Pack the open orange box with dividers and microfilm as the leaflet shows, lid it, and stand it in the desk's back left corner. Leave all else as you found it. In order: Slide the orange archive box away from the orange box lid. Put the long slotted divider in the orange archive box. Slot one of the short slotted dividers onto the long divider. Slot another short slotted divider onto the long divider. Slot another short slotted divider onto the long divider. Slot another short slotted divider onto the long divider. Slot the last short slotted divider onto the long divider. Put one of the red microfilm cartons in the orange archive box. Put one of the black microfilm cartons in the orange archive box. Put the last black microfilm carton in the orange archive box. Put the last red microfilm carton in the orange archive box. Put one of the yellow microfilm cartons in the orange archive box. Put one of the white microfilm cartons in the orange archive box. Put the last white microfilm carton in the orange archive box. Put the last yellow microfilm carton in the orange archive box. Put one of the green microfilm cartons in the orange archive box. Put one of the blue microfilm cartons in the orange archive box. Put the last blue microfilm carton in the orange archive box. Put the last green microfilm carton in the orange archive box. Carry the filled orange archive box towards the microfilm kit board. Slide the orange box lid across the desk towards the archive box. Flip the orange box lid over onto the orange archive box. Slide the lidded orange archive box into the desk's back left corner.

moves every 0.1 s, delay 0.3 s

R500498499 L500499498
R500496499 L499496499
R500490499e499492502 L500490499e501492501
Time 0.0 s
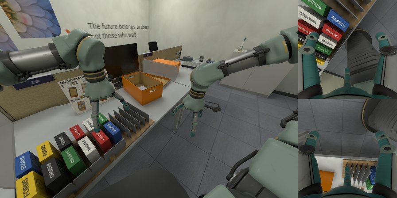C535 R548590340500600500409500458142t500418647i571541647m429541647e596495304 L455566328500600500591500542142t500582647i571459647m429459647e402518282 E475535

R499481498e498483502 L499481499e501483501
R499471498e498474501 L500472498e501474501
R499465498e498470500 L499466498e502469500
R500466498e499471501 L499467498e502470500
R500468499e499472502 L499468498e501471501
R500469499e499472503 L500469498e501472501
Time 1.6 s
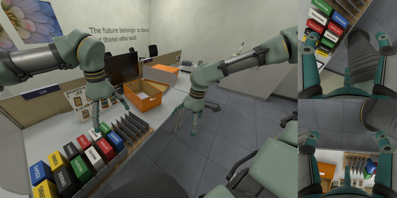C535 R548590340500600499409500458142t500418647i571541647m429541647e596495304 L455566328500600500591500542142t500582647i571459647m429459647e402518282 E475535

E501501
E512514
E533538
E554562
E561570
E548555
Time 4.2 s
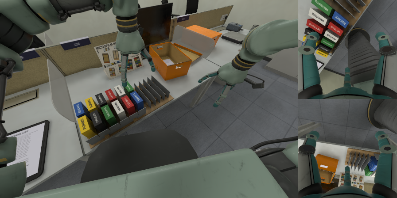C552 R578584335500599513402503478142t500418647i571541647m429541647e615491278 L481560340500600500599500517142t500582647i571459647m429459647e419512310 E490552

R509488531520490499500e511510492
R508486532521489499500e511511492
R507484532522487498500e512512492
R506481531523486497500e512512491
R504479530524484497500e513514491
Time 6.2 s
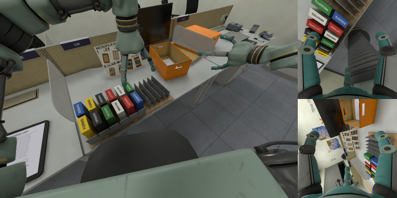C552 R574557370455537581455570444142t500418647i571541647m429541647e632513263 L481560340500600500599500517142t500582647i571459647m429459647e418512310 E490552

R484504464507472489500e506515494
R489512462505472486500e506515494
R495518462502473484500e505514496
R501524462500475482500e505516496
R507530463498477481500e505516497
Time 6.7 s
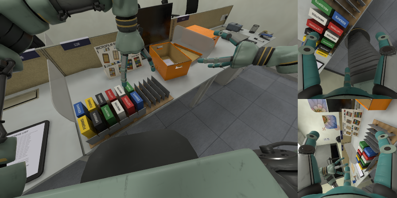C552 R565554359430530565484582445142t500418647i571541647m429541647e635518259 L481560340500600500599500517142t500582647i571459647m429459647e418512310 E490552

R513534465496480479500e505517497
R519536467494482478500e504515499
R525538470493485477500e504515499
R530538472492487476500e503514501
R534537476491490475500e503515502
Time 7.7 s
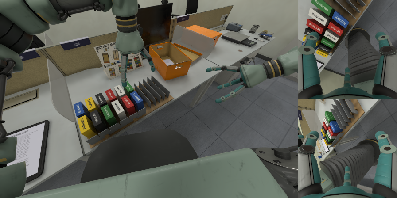C552 R576579334434572521553565445142t500418647i571541647m429541647e638528255 L481560340500600500599500517142t500582647i571459647m429459647e418512310 E490552

R541519488491503478500e501512506
R540515490492504479500e501511506
R539512491492505481500e501511506
R536509492493506482500e501510505
R533507492493507484500e501510505
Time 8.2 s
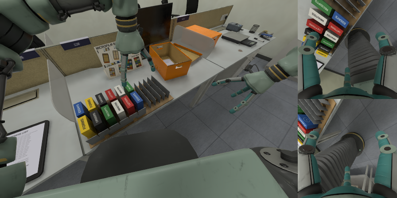C552 R593590329458590510569539439142t500418647i571541647m429541647e639532255 L481560340500600500599500517142t500582647i571459647m429459647e418512310 E490552

R530505493494507485500e501509504
R527503494495507486500e500507506
R524502495496506487500e500506506
R521501495497506489500e500506505
R518500496497505491500e500505505
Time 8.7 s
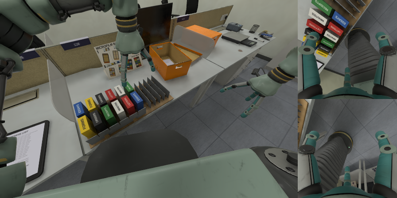C552 R607595326480598503571516431142t500418647i571541647m429541647e639536256 L481560340500600500599500517142t500582647i571459647m429459647e418512310 E490552

R515499496497505492500e500504505
R511499496498504494500e500504504
R508499497499503495500e500504504
R505499498
R503498498
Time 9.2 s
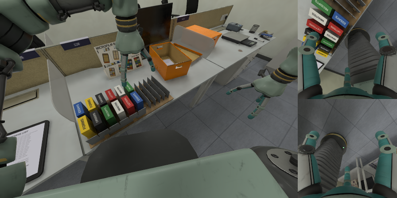C552 R616596324495600499566503425142t500418647i571541647m429541647e639537257 L481560340500600500599500517142t500582647i571459647m429459647e418512310 E490552

hold
hold
hold
hold
hold
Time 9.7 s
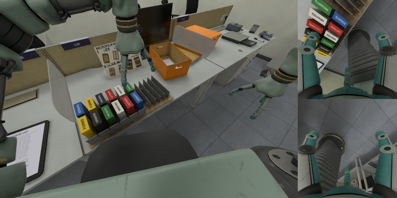C552 R619596324499600498564499423142t500418647i571541647m429541647e639538257 L481561340500600500599500517142t500582647i571459647m429459647e418512310 E490552

hold
R498497498
R498497497
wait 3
Rt500505500i496498500m504498500 L499505503500492500500t500495500i495503500m505503500
Rt500512500i490494500m510494500 L498511507500484500500t500488500i489506500m511506500
Ri490494500m510494500 L498517510500477500500t500488500i490506500m510506500
Rt500510500i491495500m509495500 L497519512500475500500t500490500i491505500m509505500
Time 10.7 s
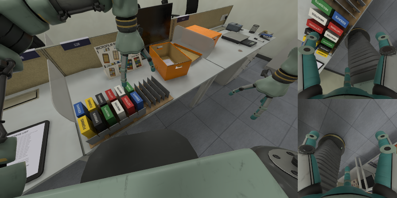C552 R619595323499600498564499423142t500418647i571541647m429541647e639537256 L481561340500600500599500517142t500582647i571459647m429459647e418512310 E490552

Rt500506500i491495500m509495500 L497519512501474500500t500494500i490506500m509506500
Rt500505500i491495500m509495500 L497519512501474500500t500495500i490506500m510506500
Rt500505500i491495500m509495500 L497519512501473500500t500495500i491506500m510505500
Rt500506500i491495500m509495500 L498519512500473500500t500494500i490506500m510505500
Rt500507500i491495500m509495500 L498520512500473500500t500493500i490506500m510506500
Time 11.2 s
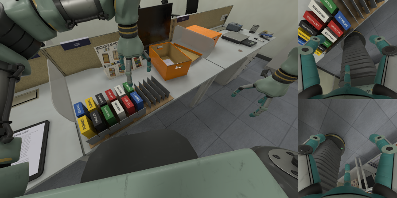C552 R619595323499600498564499423118t500433647i558533647m442533647e639537256 L481566344500600500591500542117t500567647i557467647m443467647e419517312 E490552

Rt500508500i491495500m509495500 L498520512500473500500t500492500i490505500m510506500
Rt500508500i490494500m510494500 L497520513501473500500t500491500i490506500m510506500
Rt500508500i490494500m510494500 L497519512501474500500t500491500i490506500m510506500
Rt500508500i490494500m510494500 L497519513501474500500t500491500i489506500m511506500
Rt500508500i489494500m511494500 L497519512500474499500t500491500i489506500m511506500
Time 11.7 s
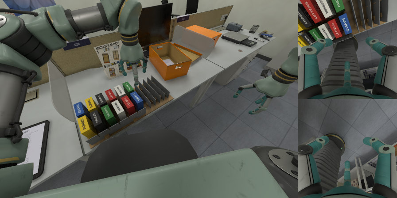C552 R619595323499600498564499423091t500442647i544526647m456526647e639537256 L480574349500600500571500571088t500558647i542476647m458476647e419523314 E490552

Rt500511500i489494500m511494500 L498520512500473500500t500488500i489506500m511506500
Rt500512500i489493500m511493500 L498519512500473500500t500488500i490506500m510506500e506523505
Rt500512500i490494500m510494500 L498519512500473500500t500487500i495503500m505503500e507522505
Rt500513499i494497499m506497499 L497519513501473500500t500487500i496502500m504503500
Rt500513499i496498499m504498499 L497519513501473500500t500493499i498501499m502501499
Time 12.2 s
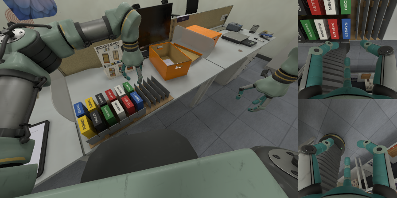C552 R619595323499600498564499423059t500455647i529517647m471517647e639537256 L479582354500600500542500591055t500543647i527484647m473484647e420530316 E490552

Rt500503499i495497498m505497498 L497520513501473500500t500492497i488507495m512507495
Rt500510496i483490492m517490492 L497520512500474500500t500496500i499501500m501501500
Rt500504500i499500500m501500500 L498519512500474500500t500493498i492504497m508504497
Rt500502501 L498519512500474500500t500486495i486508492m514508492
Rt500500502i508505504m492505504 L498518511501475500500t500499500i501500500m499500500
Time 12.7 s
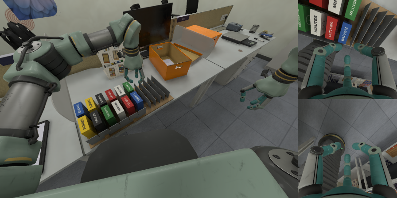C552 R619595323499600498564499423032t500473646i519511646m481511646e639537256 L479590360500600500507500600031t500527646i519489646m481489646e422537317 E490552

Rt500504499i495497498m505497498 L497513508501481500500t500504502i508496503m492496503
Rt500514494i482489490m518489490 Li512493506m488493506
Rt500500501i502501501m498501501 Lt500503502
hold
hold
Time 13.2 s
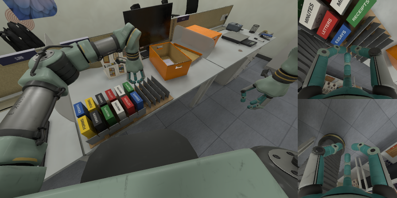C552 R619595323499600498564499423025t500478646i517510646m483510646e639537256 L478597365500600500474500597017t500520645i513493644m487493644e425544318 E490552

hold
hold
hold
L499498498
L499497497
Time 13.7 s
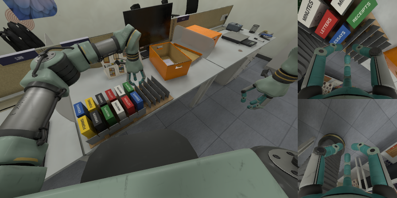C552 R619595323499600498564499423027t500478647i518511647m482511647e639537256 L478598365500600500470500595030t500523647i520489647m480489647e425544318 E490552

hold
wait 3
B501499500
B503494500
B506487501
B510479502
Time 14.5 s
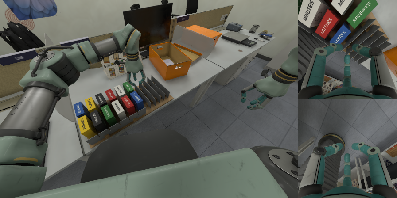C552 R619595323499600498564499423027t500478647i519511647m481511647e639537256 L478598365500600500470500595030t500523647i520489647m480489647e425544318 E490552

B513472503
B517465503
R501500500 B520459503
B523453504
B525448505
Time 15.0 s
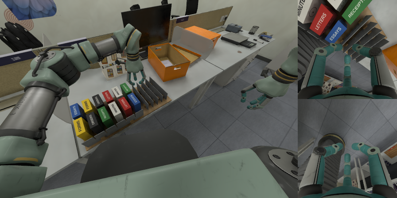C552 R619595324499600498564499423027t500478647i519511647m481511647e640538257 L479598365500600501470499595030t500523647i520489647m480489647e426544319 E490552

B527444505
B529440505
B530437505
L499499499 B531436505
B531435505
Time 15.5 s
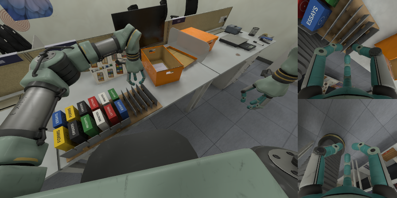C552 R619595324499600498564499423027t500478647i519511647m481511647e640538257 L478598365500600500470500595030t500523647i520489647m480489647e425544319 E490552

B531435506
B531436506
B530439505
B528441505
B526445505
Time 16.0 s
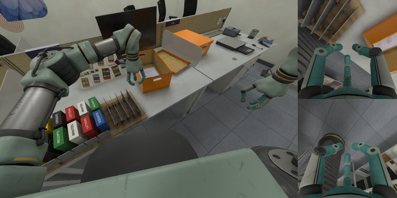C553 R619595323499600498564499423027t500478647i519511647m481511647e639537256 L478598365500600500470500595030t500523647i520489647m480489647e425544318 E490552

B524450505
B522455504
B519461503
B516467502
B512474502
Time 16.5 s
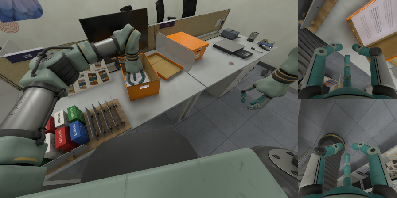C553 R618596323499600498564499423027t500478647i519511647m481511647e639537256 L478598365500600500470500595030t500523647i520489647m480489647e423544318 E490552

B509481502
B505489501
hold
hold
hold
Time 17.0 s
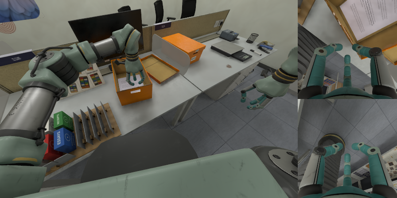C553 R618596323499600498564499423027t500478647i519511647m481511647e638537255 L477598364500600500470500595030t500523647i520489647m480489647e423544318 E490552

hold
hold
hold
hold
hold
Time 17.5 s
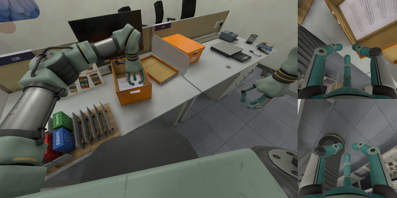C552 R619595323499600498564499423027t500478647i519511647m481511647e640537257 L478598365500600501470499595030t500523647i520489647m480489647e425544319 E490552

hold
hold
hold
hold
L496505499
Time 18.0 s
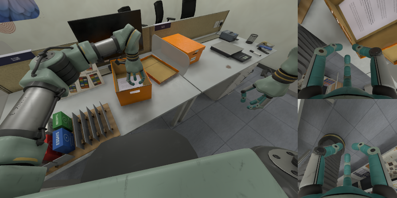C552 R619595323499600498564499423027t500478647i519511647m481511647e639537256 L478598365500600500470500595030t500523647i520489647m480489647e424544318 E490552

L492513499
L488522499500499500500
L486528500
L489530499
L492530499
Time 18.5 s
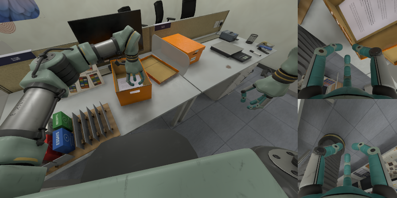C552 R619595323499600498564499423027t500478647i519511647m481511647e639537256 L477600365500600501470499595030t500523647i520489647m480489647e424545318 E490552

L496527499
L498524499
L499516499
hold
hold
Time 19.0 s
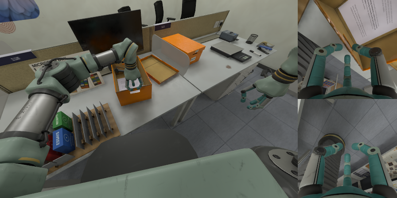C552 R619595323499600498564499423027t500478647i519511647m481511647e640537256 L474611365500600500470500595030t500523647i520489647m480489647e421552318 E490552

L499500498
hold
hold
Lt500495500i496502500m504502500
Li495503500m505503500
Lt500495500
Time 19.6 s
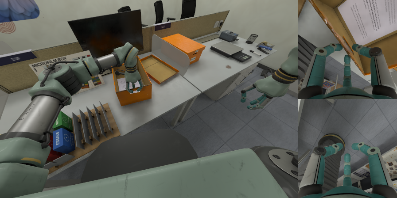C552 R619595323499600498564499423027t500478647i519511647m481511647e639537256 L474615365500600500469500595030t500523647i520489647m480489647e421555317 E490552

Lt500495500i495503500m505503500
Lt500495500i495503500m505503500
Lt500495500i495503500m505503500
Lt500495500i495503500m505503500
Lt500495500i495503500m505503500
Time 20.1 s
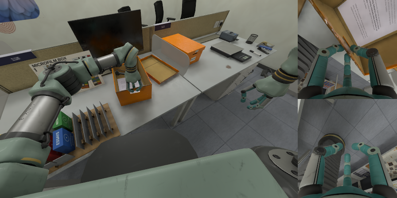C552 R619595323499600498564499423027t500478647i519511647m481511647e639537256 L474615365500600500469500595016t500516647i514492647m486492647e421555317 E490552

Lt500494500i495503500m505503500
Lt500500499i494504499m501501499
Lt500494497i493505496m507505496
Lt500486492i485510489m516510489
Lt500478487i478514481m524515481
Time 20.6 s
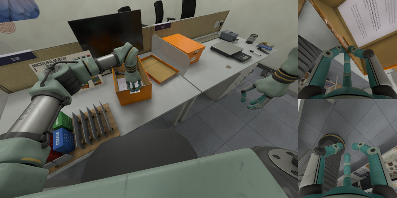C552 R619595323499600498564499423027t500478647i519511647m481511647e639537256 L474615365500600500469500595005t500511648i508494648m492494648e421555317 E490552

Lt500477486i477515480m524515480
Li477515480m524515480
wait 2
Li478516481
L500498497
L504498489500498500500
L508498478500496500500
L514499465500495500500
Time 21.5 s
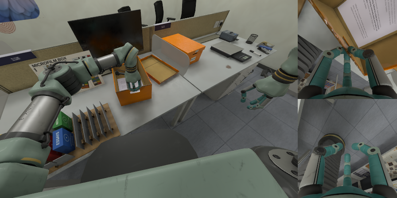C552 R619595323499600498564499423027t500478647i519511647m481511647e639537256 L474615365500600500469500595000t500509647i505496646m495496646e421555317 E490552

L518499455500494500500
L521499449500493500500
L522498447500492499500
L522498447500492499500e500515498
L521499447499492499500
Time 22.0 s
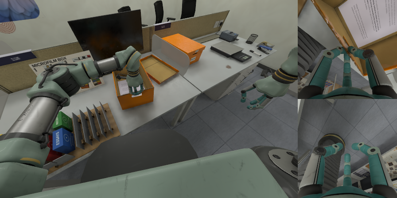C553 R619595323499600498564499423027t500478647i519511647m481511647e639537256 L478615355500600501465499594000t500509647i505496646m495496646e419556317 E490552

L521499447499493500500
L522499446499493500500
L522498446500493500500
L522498446500493500500t499478486i476514480
L522499447500492500500
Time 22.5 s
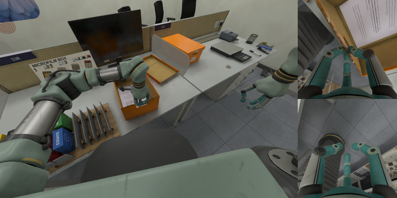C552 R619595323499600498564499423027t500478647i519511647m481511647e639537256 L487615336500600500455500589000t500509647i505496646m495496646e419561316 E490552

L521499448499492500500
L519499453499493500500t499478487
L516499461499495500500t499478487
L510499473500496500500t499478487
hold
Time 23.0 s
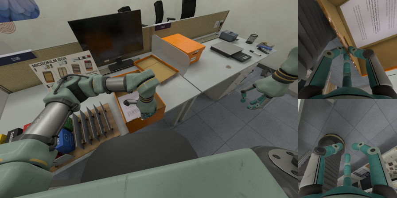C552 R619595323499600498564499423027t500478647i519511647m481511647e639537256 L495615316500600501447499585000t500509646i505496646m495495646e425565317 E490552

hold
hold
hold
hold
Lt500489494i487508491m513508491
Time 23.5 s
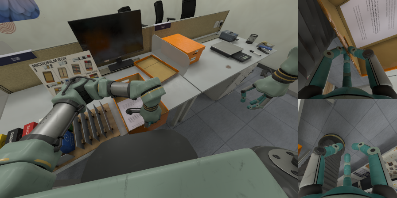C552 R619595323499600498564499423027t500478647i519511647m481511647e639538257 L498615308500600500443499582000t500509647i505496646m495495646e430568317 E490552

Lt500499500i499500500m501500500
Lt500501500i501499500m499499500
Lt500503500i502499500m498499500
Lt500503499i503499499m497499499
L500499499t500506499i506497499m493498499
Lt500506500i506497500m492498501
Lt500503500
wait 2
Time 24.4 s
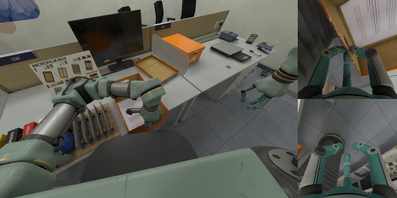C552 R619595323499600498564499423027t500478647i519511647m481511647e639538257 L499615308500600500443500582011t500515646i511493646m490492645e430568317 E490552

Li501500500
hold
L499493499
L499483499
L493471500
L484460502
L467461504500501500500e470475499
L450470508
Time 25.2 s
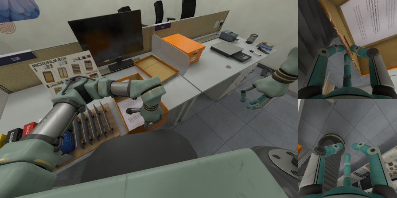C552 R619595323499600498564499423027t500478647i519511647m481511647e639538257 L499614308500600500443500582018t500517647i515491646m485491647e431567318 E490552

L436483510
L428493512
L426498513500501500500
L425499513500501500500
L425499513
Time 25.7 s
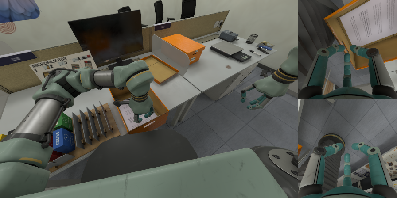C552 R619595323499600498564499423027t500478647i519511647m481511647e639538257 L486602310500600500444500583018t500517647i515491646m485491647e418559317 E490552

L425499513500501500500
L425500511
L424501510
L424501506500501501500
L424501502
